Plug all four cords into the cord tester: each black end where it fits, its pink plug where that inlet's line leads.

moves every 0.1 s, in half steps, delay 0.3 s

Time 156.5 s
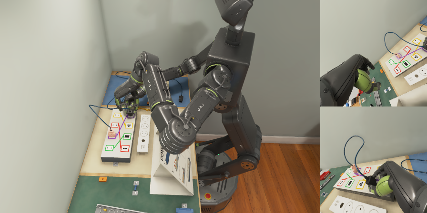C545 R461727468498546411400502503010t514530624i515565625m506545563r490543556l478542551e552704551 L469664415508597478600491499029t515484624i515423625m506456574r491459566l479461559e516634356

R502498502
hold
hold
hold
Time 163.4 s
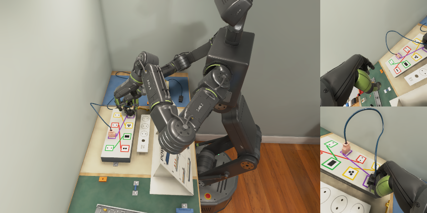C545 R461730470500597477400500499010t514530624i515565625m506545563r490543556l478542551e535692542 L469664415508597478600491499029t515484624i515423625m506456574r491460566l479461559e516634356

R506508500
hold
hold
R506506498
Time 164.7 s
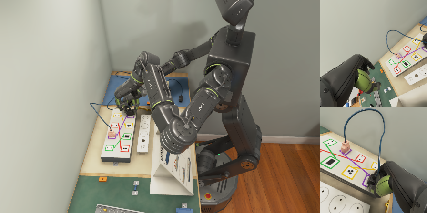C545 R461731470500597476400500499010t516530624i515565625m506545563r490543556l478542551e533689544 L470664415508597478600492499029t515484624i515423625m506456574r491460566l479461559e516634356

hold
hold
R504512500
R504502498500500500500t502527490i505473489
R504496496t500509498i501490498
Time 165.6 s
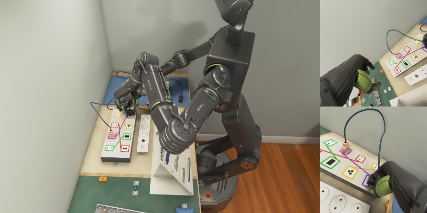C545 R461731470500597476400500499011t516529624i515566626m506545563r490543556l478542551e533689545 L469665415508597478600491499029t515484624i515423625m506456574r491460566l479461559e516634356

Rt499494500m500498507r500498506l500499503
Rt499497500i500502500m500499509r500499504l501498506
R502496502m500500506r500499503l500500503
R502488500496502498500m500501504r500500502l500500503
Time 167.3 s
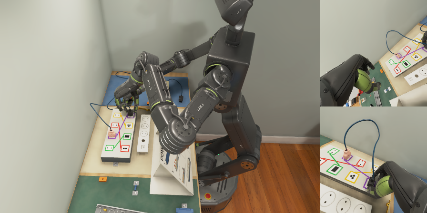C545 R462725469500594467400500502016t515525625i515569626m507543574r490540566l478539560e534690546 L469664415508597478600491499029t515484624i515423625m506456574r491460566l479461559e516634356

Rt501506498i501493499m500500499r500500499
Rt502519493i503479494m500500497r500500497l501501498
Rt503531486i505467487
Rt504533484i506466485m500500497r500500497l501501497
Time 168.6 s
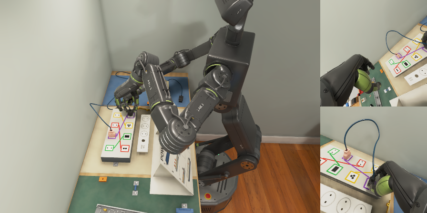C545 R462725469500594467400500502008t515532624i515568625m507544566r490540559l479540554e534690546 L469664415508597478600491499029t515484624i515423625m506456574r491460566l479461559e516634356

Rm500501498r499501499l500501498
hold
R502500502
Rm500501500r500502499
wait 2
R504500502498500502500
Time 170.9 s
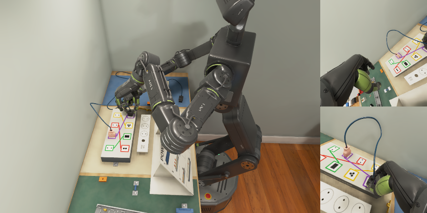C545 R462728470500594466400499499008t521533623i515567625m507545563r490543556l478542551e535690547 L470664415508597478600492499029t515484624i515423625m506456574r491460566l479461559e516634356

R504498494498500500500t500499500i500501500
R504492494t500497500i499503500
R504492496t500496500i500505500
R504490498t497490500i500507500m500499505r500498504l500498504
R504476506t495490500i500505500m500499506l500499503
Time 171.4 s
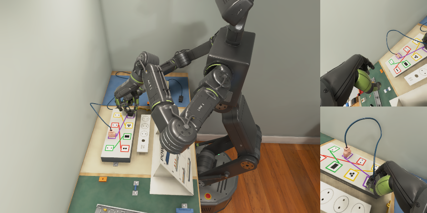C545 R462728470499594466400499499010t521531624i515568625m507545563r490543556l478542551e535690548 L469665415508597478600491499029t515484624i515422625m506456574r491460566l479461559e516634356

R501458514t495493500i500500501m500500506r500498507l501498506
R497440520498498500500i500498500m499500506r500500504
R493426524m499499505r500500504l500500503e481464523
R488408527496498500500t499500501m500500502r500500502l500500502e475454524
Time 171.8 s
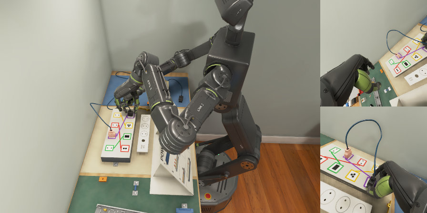C545 R462726469500594466400499499022t519523624i515575625m507544567r490541559l478540553e535690548 L469664414508597478600491499029t515484624i515422625m506456574r491459566l479461559e516634356

R480394527496496500500m500500502r500500502l500500502
R472390526494494500500r500500502l501499502
R463392522492494498500
R459398519490492499500m500500501r500499501
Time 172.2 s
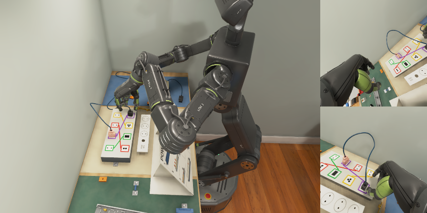C545 R460711474500593464400499498023t516520624i515574625m506544573r490541564l478540557e531683553 L469664415508597478600491499029t515484624i515422625m506456574r491460566l479461559e516634356

R457406515490492499500
R460422508492494500500
R466438506492494500500
R474456504494496500500
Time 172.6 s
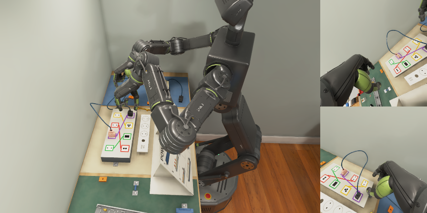C545 R452688479502591459400499493023t515520625i515574625m506544574r490541566l479539559e525671554 L469664415508597478600491499029t515484624i515422625m506456574r491460566l479461559e516634356

R482470503496498500500
R492484502
R500494502
hold
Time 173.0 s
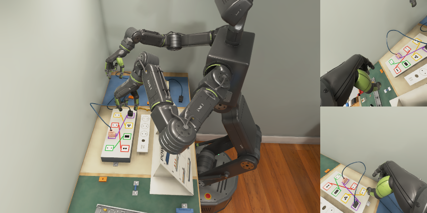C545 R444675480505589455401500489023t515520625i515574625m506544574r490540566l479539559e521663550 L469664415508597478600491499029t515484624i515422625m506456574r491460566l479461559e516634356

hold
hold
B494498496
B485495488
B473491478
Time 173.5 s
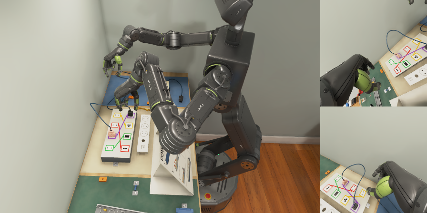C545 R443673480505589454401499488023t515520625i515574625m506544574r490540566l479539559e520661550 L469664415508597478600491499029t515484624i515422625m506456574r491460566l479461559e516634356

B463487470
B454484464
B447482458
B441481454
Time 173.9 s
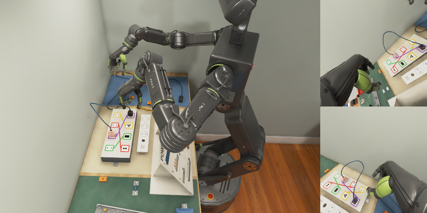C545 R450674486503589454400500493023t515520625i515574625m506544574r490540566l479539559e529661552 L474665419507597477599491494029t515484624i515422625m506456574r491459566l479461559e519634358

R500498498 B438480451
B436480450
B437481450
B440482453
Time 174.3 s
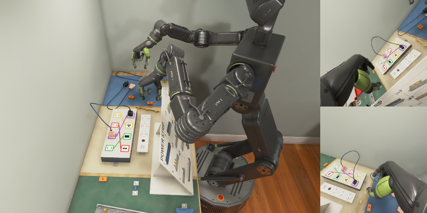C545 R479673501497589454400499505023t515520625i515574625m506544574r490540566l479539559e562661557 L494664433504597476598491482029t515484624i515422625m506456574r491459566l479461559e529634365

B446482457
B452484462
B460487468
B470490476
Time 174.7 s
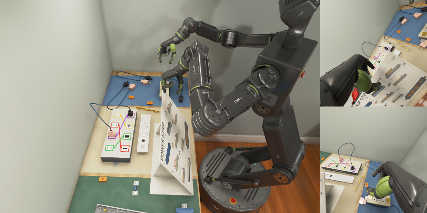C545 R512673514490589455402499520023t515520625i515574625m506544574r490540566l479539559e602661556 L517664443501597476594492468029t515484624i515422625m506456574r491459566l479461559e541634372

B481493485
B492497493
hold
hold
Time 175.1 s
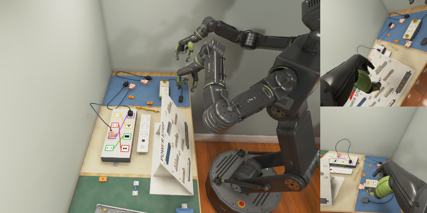C545 R533672519486589456404499528023t515520625i515574625m506544574r490540566l479539559e629661552 L531664448498597476591492460029t515484624i515422625m506456574r491459566l479461559e550634376

hold
hold
hold
hold
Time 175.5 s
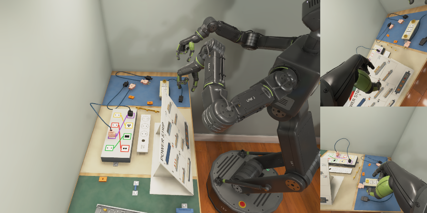C545 R533673520486589456404500529023t515520625i515574625m506544574r490540566l479539559e632661552 L531665449499597476591491459029t515484624i515422625m506456574r491459566l479461559e551634376

hold
hold
hold
R504518500496498502500
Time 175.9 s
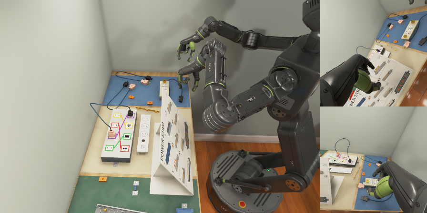C545 R534673520486589456404499529023t515520625i515574625m506544574r490540566l479539559e632661552 L532664449498597476591492459029t515484624i515422625m506456574r491459566l479461559e551634377

R508538498492494502500
R508560500490492503500
R506574500488492503500
R506596498488492503500
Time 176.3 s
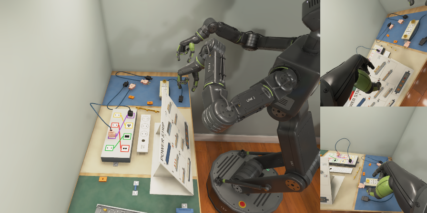C545 R534676519486588454404499528023t515520625i515574625m506544574r490540566l479539559e633662552 L531665449499597476591491459029t515484624i515422625m506456574r491459566l479461559e551634377

R506610498488492503500
R506616498490492503500
R504614498490494503500
R504610498492496500500
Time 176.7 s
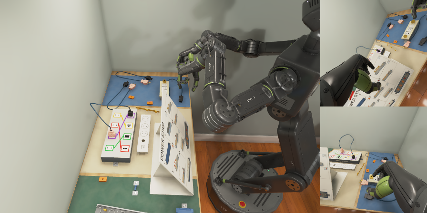C545 R534694519488583446402500522023t515520625i515574625m506544574r490540566l479539559e637674551 L532664449498597476591491459029t515484624i515422625m506456574r491459566l479461559e551634377

R504602500496498500500e503528476
R504588500498498502500e499512486
R504572502e496502492
R502548502e494498494
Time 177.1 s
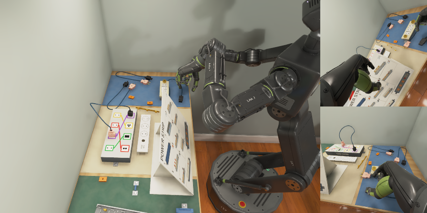C545 R535718518490579440402500518023t515520625i515574625m506544574r490540566l479539559e640685545 L532664449498597476591491459029t515484624i515422625m506456574r491459566l479461559e551634377

R502530500e494498494
R502514500
hold
R504498500
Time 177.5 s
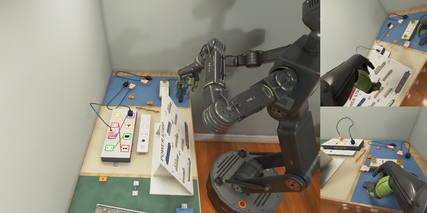C545 R535732518489579439401500517023t515520625i515574625m506544574r490540566l479539559e640687543 L532665449499597476591491459029t515484624i515422625m506456574r491459566l479461559e551634377

hold
hold
R504500500
R506504502
R508508504
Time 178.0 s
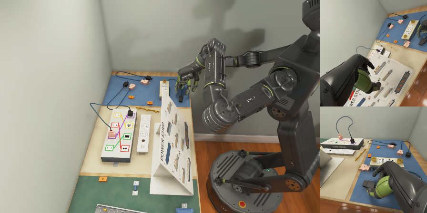C545 R535734518489579440401500517023t515520625i515574625m506544574r490540566l479539559e640687543 L532664449498597476591491459029t515484624i515422625m506456574r491459566l479461559e551634377

R506510504e496494504
R504510500
R502508500498500500500
R504508500
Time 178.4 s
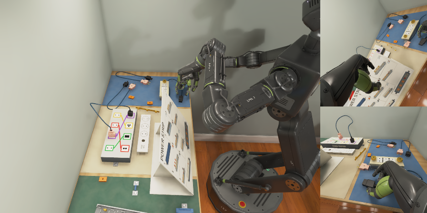C545 R536735518489579440401500517023t515520625i515574625m506544574r490540566l479539559e640687543 L532664449499597476591491459029t515484624i515422625m506456574r491459566l479461559e551634377

R504508500
R502508498e492494496
R502508500e492492498
R502508502502500500500
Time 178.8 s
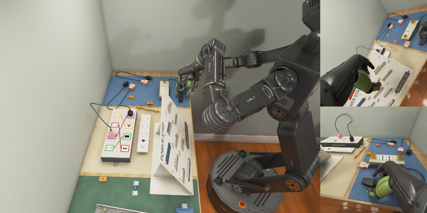C545 R536738518490578439401500517023t515520625i515574625m506544574r490540566l479539559e640687543 L531664449498597476591491459029t515484624i515422625m506456574r491459566l479461559e551634377

R504508500
R504508498
R504510500
R502508500
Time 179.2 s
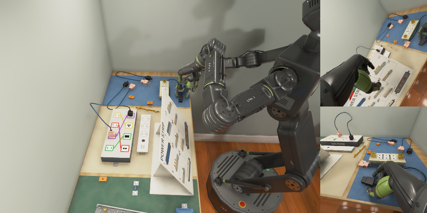C545 R536740518490579439401500517023t515520625i515574625m506544574r490540566l479539559e639686542 L532664449498597476591491459029t515484624i515422625m506456574r491459566l479461559e551634377

R502508500e492494494
R502508500e492494496
R504498500e498502496
hold
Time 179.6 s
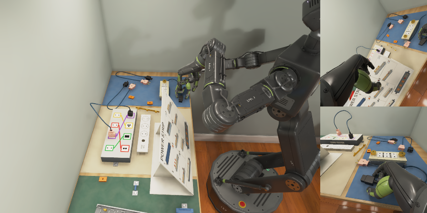C545 R536743518490579439401500517023t515520625i515574625m506544574r490540566l479539559e638687541 L532664449498597476591491459029t515484624i515422625m506456574r491459566l479461559e551634377

hold
hold
Rt499500499
hold
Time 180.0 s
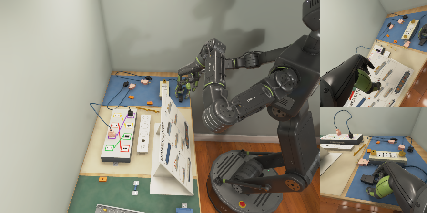C545 R536743518490579439401500517023t516520625i515574625m506544574r490540566l479539559e638687541 L531664449498597476591491459029t515484624i515422625m506456574r491459566l479461559e551634377

Rt499506499i500496500
R502496500t499504500
hold
Rt500503500i500496500
R504496500t500503500i500496500
Rt500503500i500496500
Rt500503500i500496500
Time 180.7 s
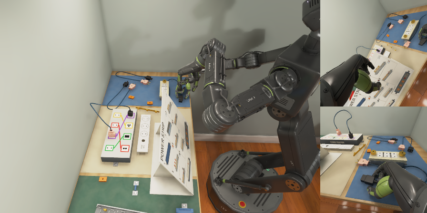C545 R536743518490579439401500517018t515524624i515571625m506544574r490540566l479539559e638687541 L532664449499597476591491459029t515484624i515422625m506456574r491459566l479461559e551634377

Rt500503500i500496500
Rt500499500i500501500
Rt501513496i502487496m500500499r500500499l500500499
Rt503528490i505473489m500500497r500500497l500500498
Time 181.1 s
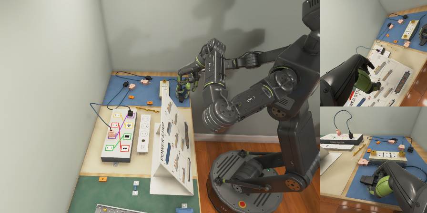C545 R536743518490579439401500517014t515527624i515567625m506544574r490540566l479539559e638687541 L532664449498597476591491459029t515484624i515422625m506456574r491459566l479461559e551634377

Rt504539482i507462481l501500497
R502496500m500500497r500500497
Rm500500497r500500497l501501497e494490502
Rt507537483m500500497
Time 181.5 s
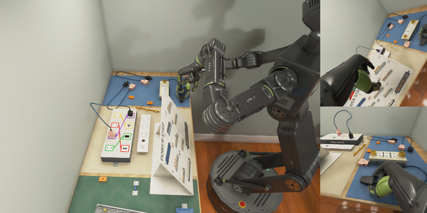C545 R536743518490579439401500517010t515529624i519565625m506544572r490540564l479539558e638687541 L532664449498597476591491459029t515484624i515422625m506456574r491459566l479461559e551634377

Rm500500497r500500497l500500498
R504498500m500500497r500500497l500500498
hold
Rt506537482m500500497r500501497l500501498
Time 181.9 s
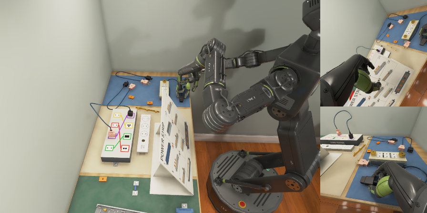C545 R536743518490579439401500517010t514529624i516564625m506544568r490540561l479540555e638686541 L532664449498597476591491459029t515484624i515422625m506456574r491459566l479461559e551634377

R504494500 Lt500504500i500497500
R504478500e499488516
R502458500m500501498r499501499l500501499e502474530 L504498502502500500500
R502436498e504466538 L502502506504498500500
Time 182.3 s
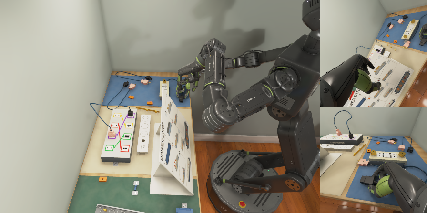C545 R536743518490579439401500517010t515529624i516564625m506544565r490540558l479540552e638686542 L532664449498597476591491459029t515484624i515422625m506456574r491459566l479461559e551634377

R504420496e504462540 L502506508508496498500
R504400492t507537482r500502499l500501499 L503516514512492495500
R503386488 L503524520518488495500
R503380482 L502530526526486494500
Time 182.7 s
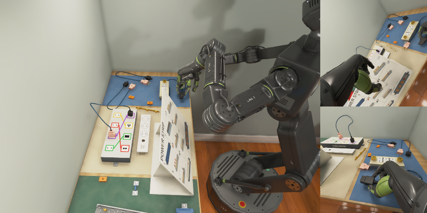C545 R536733518490579440401500517010t515530624i516565625m506545563r490541557l478541551e639681547 L531665450499598478591492460034t515487624i515419625m506456574r491459566l479461559e551634376

R503380480e492438527 L502534530530484492500
R502378474500498500500e487434519 L500540534534482492500
R504380472e485436511 L500544538536480494500
R504380470t502537483e482436505 L502546540538480496500
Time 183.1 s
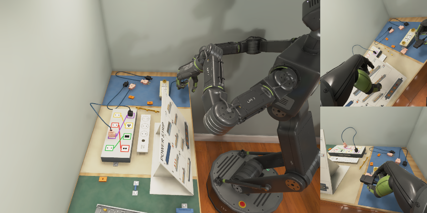C545 R536710515490579440401500517010t518530624i515564625m506545563r490543556l478542551e640671556 L531671455505600494594493467034t515487624i515419625m506456574r491459566l479461559e552636375

R504384468 L503548542540480496500
R504384464502498500500 L503550542542480497500
R504384460 L503550542540480498500
R503386456 L504548540538482500500
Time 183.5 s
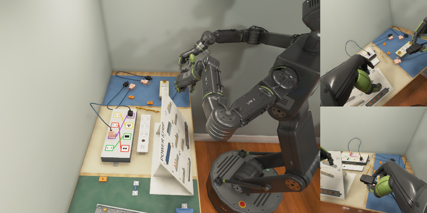C545 R536685510490579440401500517010t519530624i515564625m506545563r490543556l478542551e638657559 L531681465509597521598496479034t515487624i515419625m506456574r491459566l479461559e554639373

R503388456502500500500e479428477 L504546538536482500500
R503388454e478424471 L504540534534484502500
R503388452502498500500e480408463 L504534530530486502500
R503396452t501537482e492398462 L505526524522490503500
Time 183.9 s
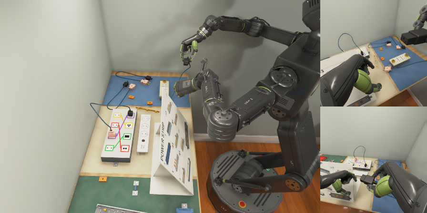C545 R536661501491580441401500516010t518530624i515564625m506545563r490543556l478542551e634643557 L531692475506587549600498492034t515487624i515419625m506456574r491459566l479461559e554641373

R503408456e495400458 L505518516514492501500
R504424462502500500500e497420458 L502506508508496502500
R504440470e498440462 L502500504
R505460478e498462472
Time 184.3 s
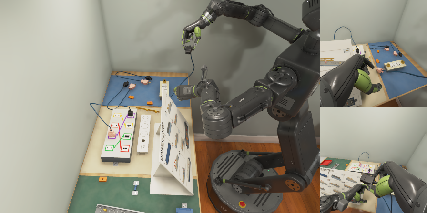C545 R535639491491581442401500515010t518530624i515565625m506545563r490543556l478542551e630624551 L531699481500576565600500500034t515487624i515419625m506456574r491459566l479461559e551643377

R503476488e501478482 L502498502500500500500
R504488496e499490488
hold
hold
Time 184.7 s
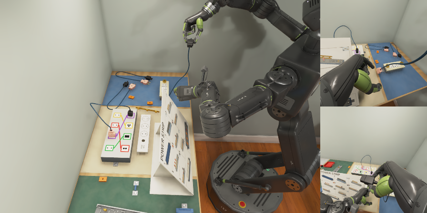C545 R535628485492582443401501515010t517530624i515565625m506545563r490543556l478542551e631610544 L531699482499575567600500501034t515487624i515419625m506456574r491459566l479461559e550643378

hold
hold
hold
L504498500
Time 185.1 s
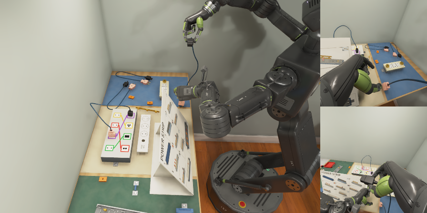C545 R535627485491582443401500515010t517530624i515565625m506545563r490543556l478542551e631608543 L531699482499575567600500501034t515487624i515419625m506456574r491459566l479461559e550643378

hold
hold
hold
hold
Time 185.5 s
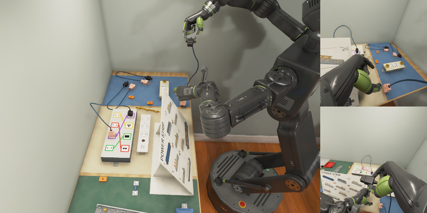C545 R535627485491582443401500515010t517530624i515565625m506545563r490543556l478542551e631608543 L531699482499574567600500501034t515487624i515419625m506456574r491459566l479461559e550643378

L511504509496502502500
L517514519494506504500
Rt502536483i507463481 L518532529490510507500
L516550535487510509500e462502564
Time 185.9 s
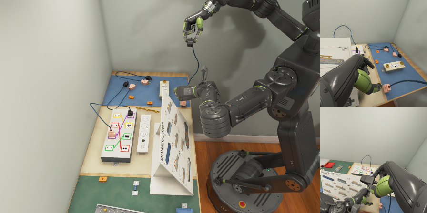C545 R535627485491582443401500515010t517530624i515565625m506545563r490543556l478542551e631608543 L531699482499575567600500501034t515487624i515419625m506456574r491459566l479461559e550643378

L514566537487512509500e466518572
L512570537487512511500e472532570
L512568529489510509500
L509556521492506506500
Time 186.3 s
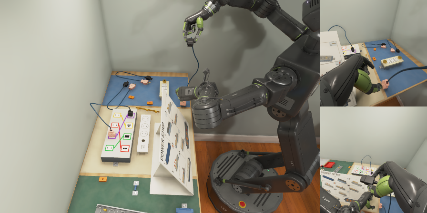C545 R535627485491582443401500515010t516530624i516565625m506545563r490543556l478542551e631608543 L534708489500580560600505494034t515487624i515419625m506456574r491459566l479461559e544644388

L507540512496504504500
L504526506498502502500
L504512502
hold
